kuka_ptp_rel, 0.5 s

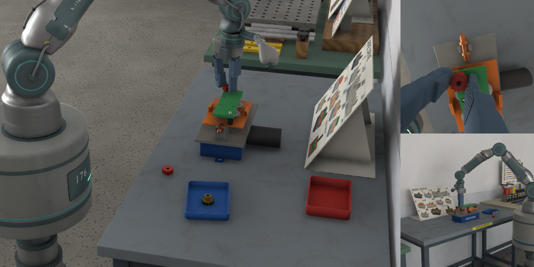R joints -36 35 93 -1 52 152, 504 344 145, 1 -1 -100, 90 -43 1, 26. Torso joints 208. Base. Camera 867 -1450 941, -22 86 -46, 97 25 2

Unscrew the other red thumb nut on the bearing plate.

PTP_REL {A1 -0.99, A2 0.59, A3 -1.10, A4 0.33, A5 0.40, A6 -62.71}
GRIP(0.0)
